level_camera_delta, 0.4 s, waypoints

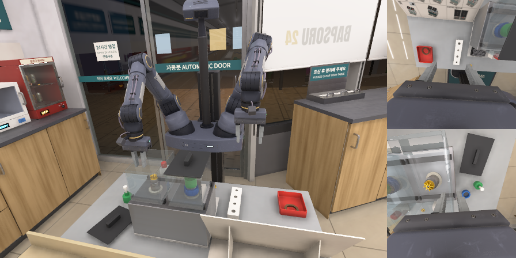R -258 457 789, 0 100 0, -97 0 26, 26. L 191 359 754, -1 100 0, -96 -1 27, 72. Base. Camera 1460, -3 37 93, 100 7 0

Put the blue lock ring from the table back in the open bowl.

R500467500 L500500500 B500500500
